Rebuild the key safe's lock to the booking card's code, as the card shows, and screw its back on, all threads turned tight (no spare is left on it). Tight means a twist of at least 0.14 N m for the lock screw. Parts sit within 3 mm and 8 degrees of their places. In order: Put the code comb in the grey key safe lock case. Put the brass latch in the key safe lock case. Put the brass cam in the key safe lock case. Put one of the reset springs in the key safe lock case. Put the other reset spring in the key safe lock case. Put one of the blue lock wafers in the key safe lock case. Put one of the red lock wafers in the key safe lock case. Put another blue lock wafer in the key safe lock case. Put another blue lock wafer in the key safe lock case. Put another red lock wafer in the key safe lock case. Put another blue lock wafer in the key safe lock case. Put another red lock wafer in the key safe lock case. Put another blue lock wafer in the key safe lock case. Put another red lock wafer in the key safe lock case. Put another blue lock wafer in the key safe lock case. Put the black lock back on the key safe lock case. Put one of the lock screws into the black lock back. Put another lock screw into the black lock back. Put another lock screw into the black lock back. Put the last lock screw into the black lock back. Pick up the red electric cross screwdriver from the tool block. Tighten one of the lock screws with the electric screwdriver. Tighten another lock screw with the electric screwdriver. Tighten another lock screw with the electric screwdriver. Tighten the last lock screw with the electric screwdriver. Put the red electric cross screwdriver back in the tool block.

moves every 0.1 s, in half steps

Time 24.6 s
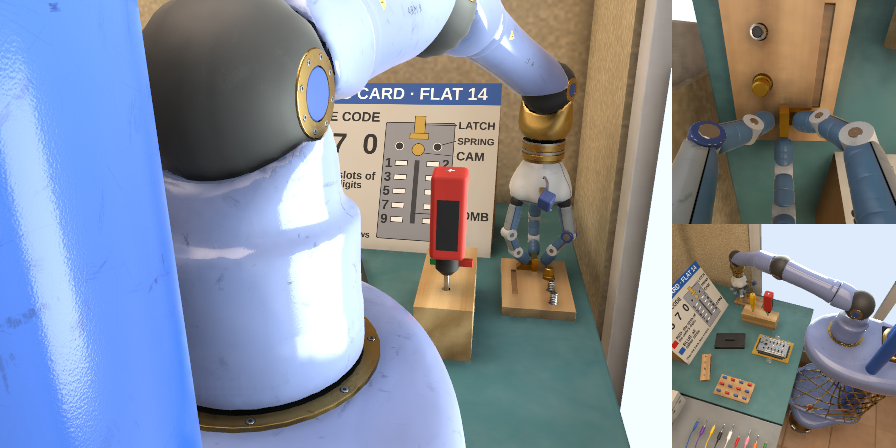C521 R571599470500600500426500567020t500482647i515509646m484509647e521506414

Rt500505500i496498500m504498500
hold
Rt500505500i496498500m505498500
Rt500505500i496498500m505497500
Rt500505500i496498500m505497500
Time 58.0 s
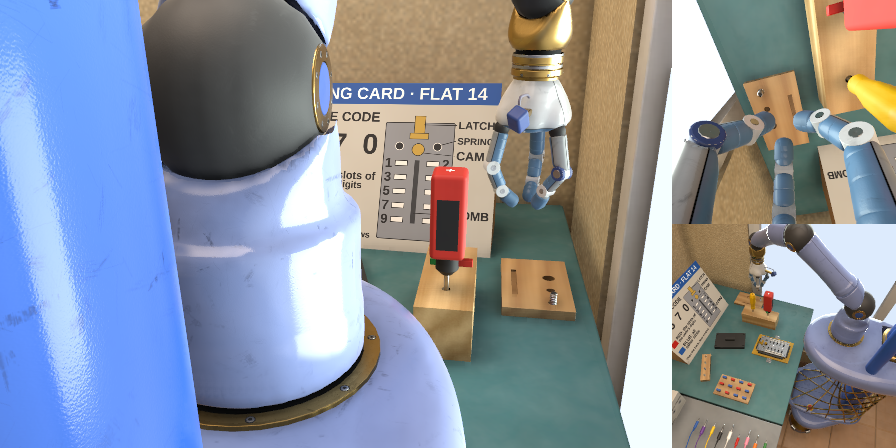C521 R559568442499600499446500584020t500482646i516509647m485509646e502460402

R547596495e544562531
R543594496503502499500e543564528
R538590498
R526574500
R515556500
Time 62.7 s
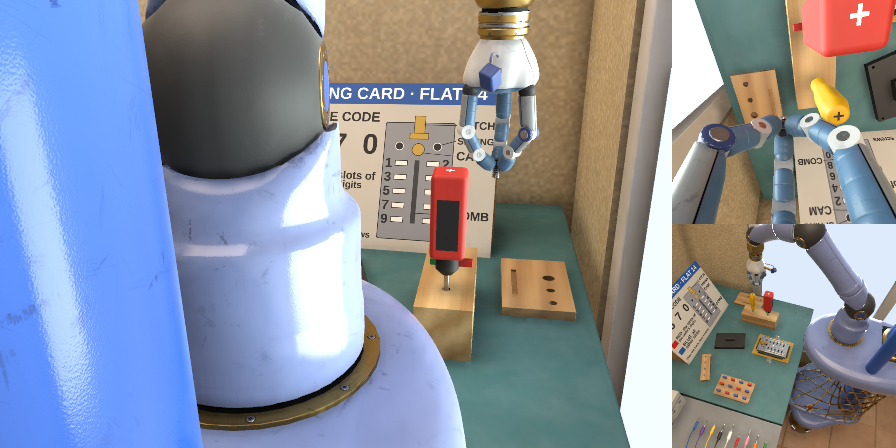C521 R546551444500600501436500577005t500489646i509505646m491505646e492450395

R394468511497484501500e440472471
R387496506497482501500
R390516494497482501500
R395536481499482502500
R404552470500482500500
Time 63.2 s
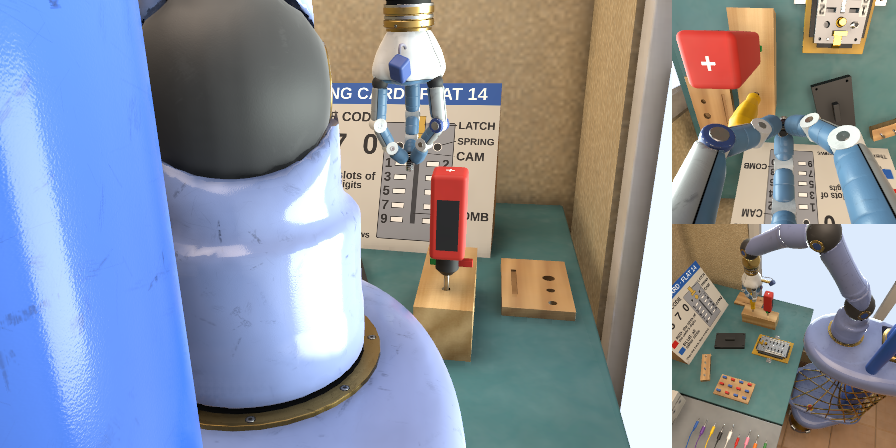C521 R517551443500600500425500566005t500489646i509505646m491505646e479444387

R423570462500486500500t500510494i487493492m512492492
R439582460499488502500
R452592459499490502500e486520524
R459596457500492500500
R466596456500494500500
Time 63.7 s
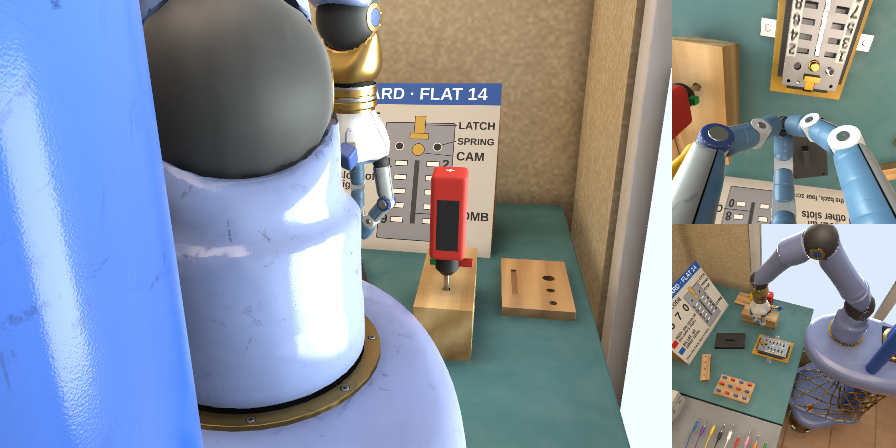C521 R501574433501600500418501558005t500489646i509505646m491505646e474447391

R473590459500494500500
R482576469
R489558480500498500500
R495538491
R499522497
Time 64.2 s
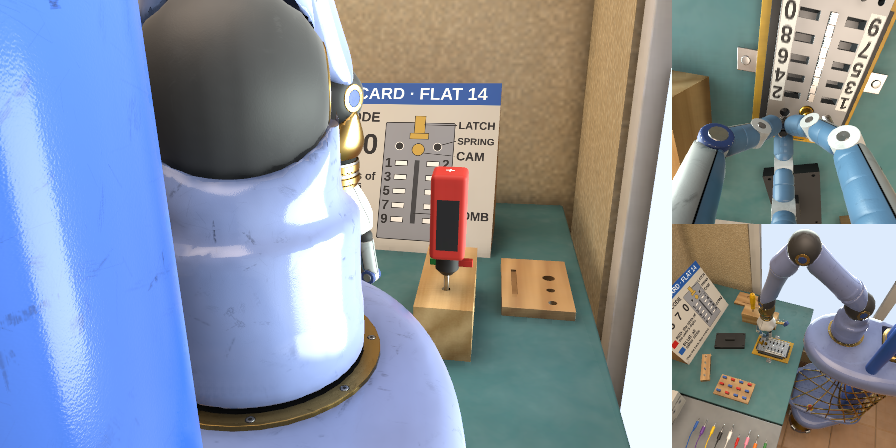C521 R497592426501600499417501555005t500489646i509505646m491505646e478455400

R500510500
hold
hold
hold
R501500498502500501500
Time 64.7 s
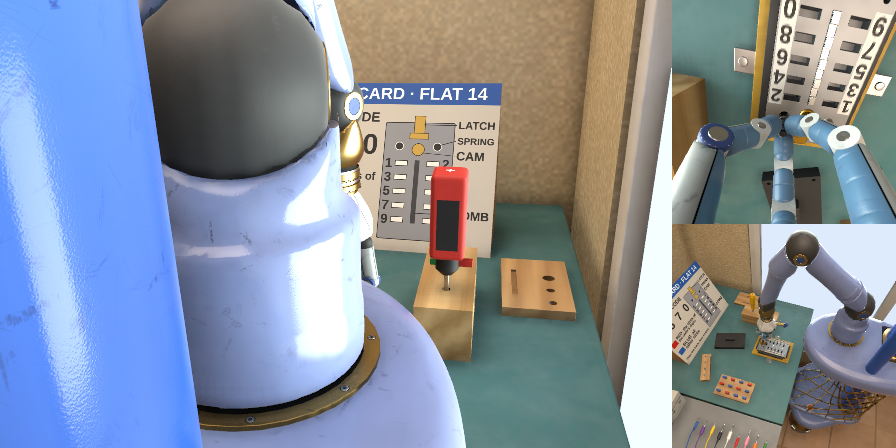C521 R497594426501600500417501555005t500489646i509505646m491505646e479456400

R500504496506500502500
R500506496506500502500
R500506500
R499504502
R498504504
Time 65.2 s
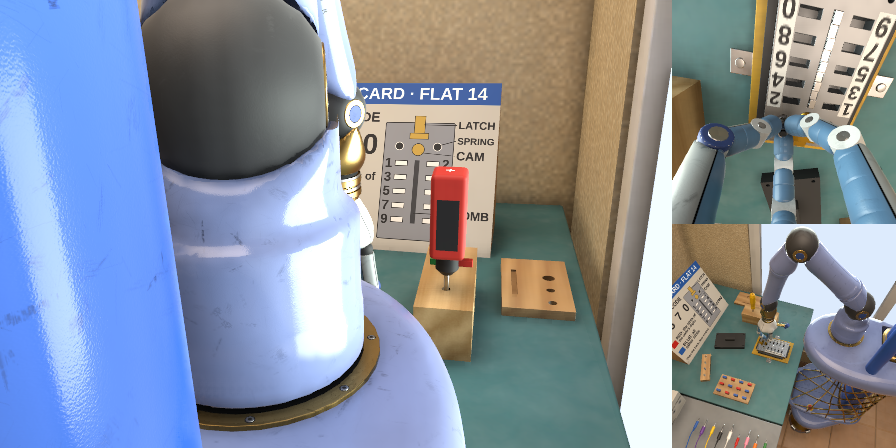C521 R496595426500600502417498555005t500489646i509505646m491505646e483456401

R501506503
R499506502
R500504500
hold
hold
hold
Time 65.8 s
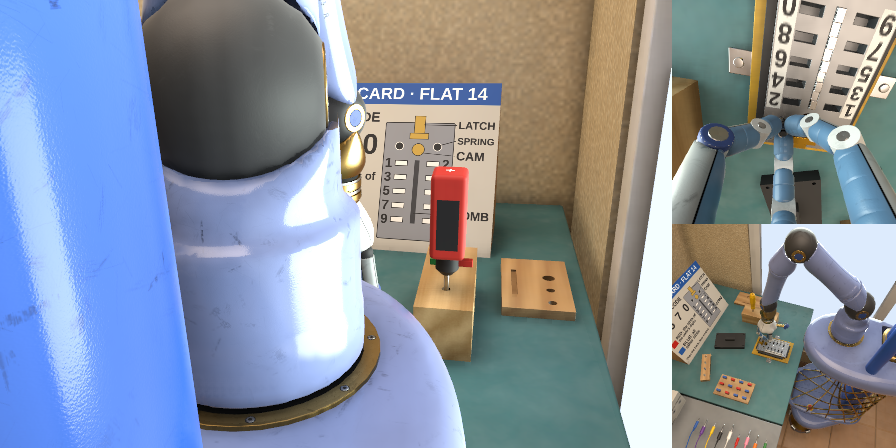C521 R496596426500600502417498555005t500489646i509505646m491505646e483457401

Rt500505498i494496497m506496497
Rt500499500i499500500m501500500
Ri501501500m499500500
Rt500499500i501501500m499501500
Rt500498499i502501499m498501499
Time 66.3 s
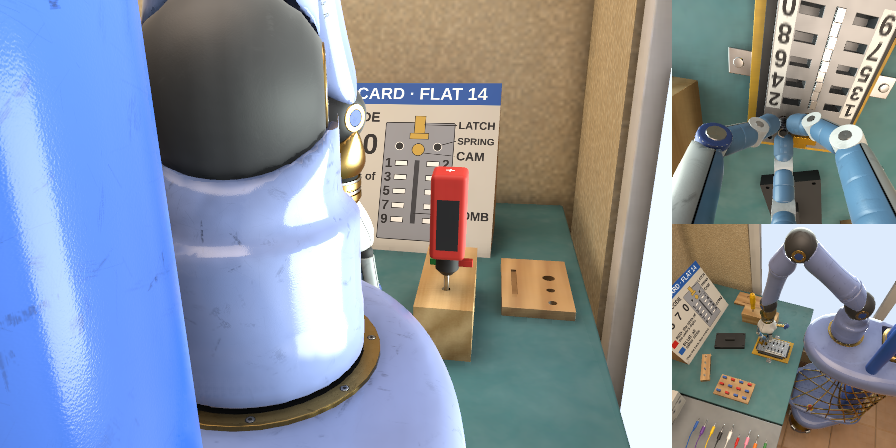C521 R496596426500600502417498555009t500487646i510506647m489506647e483457401

Rt500497499i502501499m498501499
Rt500496500i503502500m497502500
Rt500498500i504503500m496502500
Rt500499501m497502501
Rt500499500
